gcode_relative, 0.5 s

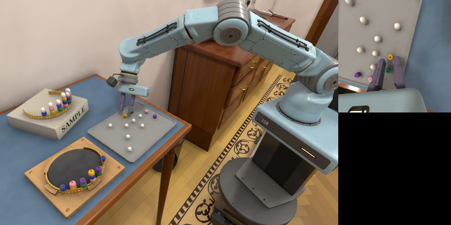R 665 -316 819, 36 36 -86, 70 -72 -1, 20. Camera 905 257 1289, -49 -62 -61, -83 55 10

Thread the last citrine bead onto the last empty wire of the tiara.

G91 G1 X5.1 Y7.3 Z-14.8 A0.1 B-0.2 C0.0 S20.4
